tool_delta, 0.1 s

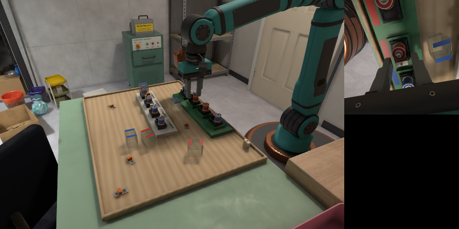R 78 359 705, 0 100 0, -92 0 -40, 33. Camera 1263, 0 54 84, 100 0 0

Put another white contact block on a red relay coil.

R500500501500500500502
